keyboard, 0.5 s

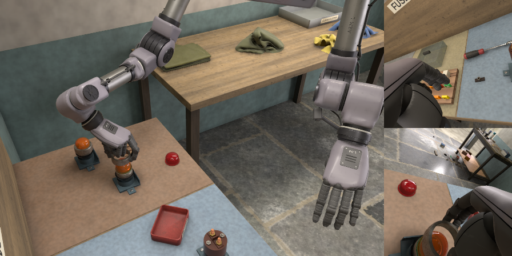R -220 699 787, 0 100 0, 99 0 -12, 52, tips 15 11 124, 23 78 125, 5 78 125, -12 42 56, -28 39 51. L 289 570 496, 0 100 0, 43 0 90, 96, tips 15 12 123, 26 -105 124, 5 -106 125, -16 -106 122, -40 -102 103. Base. Camera 819, 0 60 80, 100 0 0

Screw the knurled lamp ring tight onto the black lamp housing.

R> d2 f29 s1 x14 thumb -1 1 -1 ring 0 1 0 little 0 1 -1
